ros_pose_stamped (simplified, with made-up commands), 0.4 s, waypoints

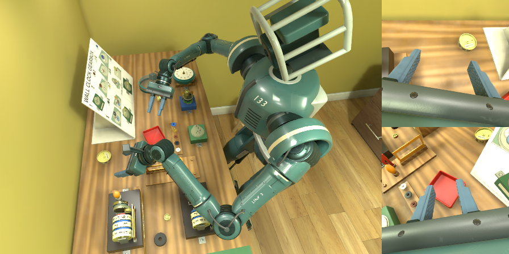R 456 -173 117, 40 71 -57, 87 -49 0, 36. L 595 64 119, 72 -26 -64, -32 -95 2, 80. Base. Camera 448 543 912, -13 -60 -79, -98 18 2
right_pose: {position: {x: 0.4556, y: -0.1733, z: 0.1174}, orientation: {x: -0.767, y: -0.446, z: -0.398, w: 0.234}}
right_gripper: {position: 0.0359}
left_pose: {position: {x: 0.5955, y: 0.0643, z: 0.1192}, orientation: {x: 0.894, y: -0.145, z: 0.417, w: 0.077}}
left_gripper: {position: 0.0798}
base: {forward: 0.0000, left: 0.0000, turn_left: 0.000}

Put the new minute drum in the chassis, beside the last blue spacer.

right_pose: {position: {x: 0.4556, y: -0.1733, z: 0.1173}, orientation: {x: -0.767, y: -0.446, z: -0.398, w: 0.234}}
left_pose: {position: {x: 0.6764, y: -0.0473, z: 0.0419}, orientation: {x: 0.914, y: -0.077, z: 0.397, w: 0.039}}
base: {forward: -0.0001, left: 0.0000, turn_left: 0.000}
